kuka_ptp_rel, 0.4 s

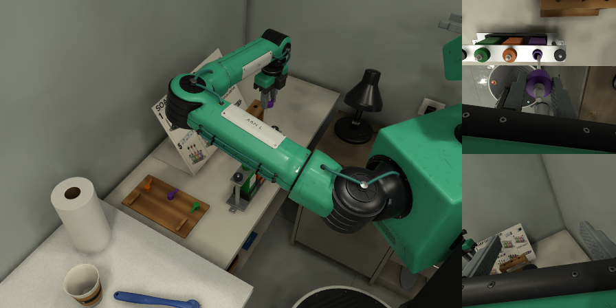R joints 58 110 -55 134 -25 0 -42, 499 -387 531, 89 46 -7, 43 -87 -22, 110. L joints 103 36 -103 100 -81 83 88, 594 154 316, 1 0 -100, 44 -90 0, 33. Torso joints 794. Base. Camera -261 656 1136, 62 -27 -74, -39 -92 1

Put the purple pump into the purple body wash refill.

R: PTP_REL {A1 0.08, A2 0.06, A3 -0.05, A4 0.07, A5 0.01, A6 -0.01, A7 0.00}
L: PTP_REL {A1 -1.17, A2 0.46, A3 -0.67, A4 1.53, A5 -1.07, A6 -1.56, A7 7.38}
L: GRIP(23.2)
